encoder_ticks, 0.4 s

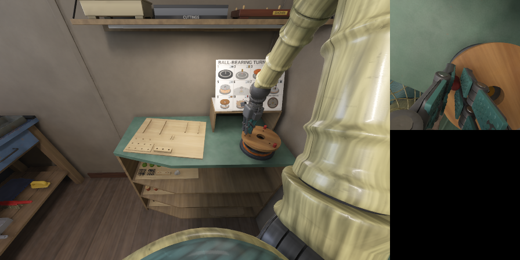R joints 159 17 -35 119 -2 -34 -19, 516 -573 141, 0 1 -100, -30 -95 -1, 12. Torso joints 633. Camera 126 -40 613, 69 -36 -63, -46 -89 0
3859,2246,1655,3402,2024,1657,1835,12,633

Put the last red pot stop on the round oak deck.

3847,2254,1658,3408,2024,1678,1835,0,634
